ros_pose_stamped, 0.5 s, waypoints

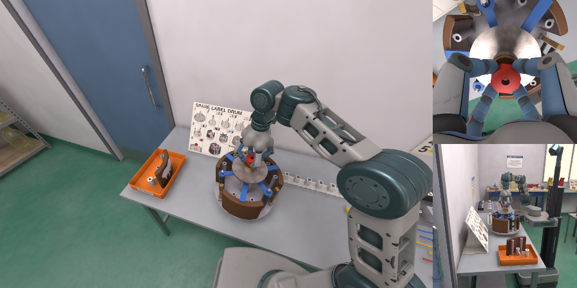R 428 163 269, 0 0 -100, -96 -29 0, 38, tips 0 -28 156, 29 0 157, 0 30 157, -28 0 157. Base. Camera 18 186 739, 68 20 -71, 28 -96 0
pose: {position: {x: 0.4283, y: 0.1626, z: 0.2689}, orientation: {x: 0.802, y: -0.597, z: -0.002, w: 0.000}}
gripper: {position: 0.0383}
thumb: {thumb_x: 0.0000, thumb_y: -0.0278, thumb_z: 0.1565}
index: {index_x: 0.0293, index_y: 0.0000, index_z: 0.1567}
middle: {middle_x: 0.0000, middle_y: 0.0295, middle_z: 0.1568}
ring: {ring_x: -0.0281, ring_y: 0.0000, ring_z: 0.1570}
base: {forward: 0.0000, left: 0.0000, turn_left: 0.000}

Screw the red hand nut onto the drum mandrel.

pose: {position: {x: 0.4279, y: 0.1622, z: 0.2649}, orientation: {x: 0.802, y: -0.597, z: -0.002, w: 0.000}}
gripper: {position: 0.0237}
thumb: {thumb_x: 0.0000, thumb_y: -0.0087, thumb_z: 0.1475}
index: {index_x: -0.0011, index_y: 0.0000, index_z: 0.1402}
middle: {middle_x: 0.0000, middle_y: -0.0014, middle_z: 0.1399}
ring: {ring_x: 0.0026, ring_y: 0.0000, ring_z: 0.1399}
base: {forward: 0.0000, left: 0.0001, turn_left: 0.000}
